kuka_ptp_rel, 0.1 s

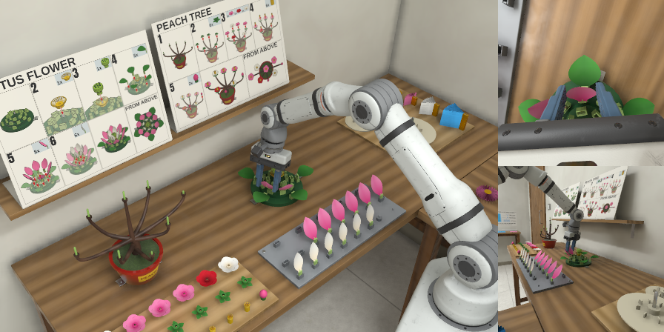R joints 17 51 77 13 58 -118, 676 -150 64, -2 20 -98, 100 6 -1, 43. Torso joints 453. Camera 59 990 1188, 40 -67 -63, -86 -52 1

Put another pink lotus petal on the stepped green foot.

GRIP(47.2)
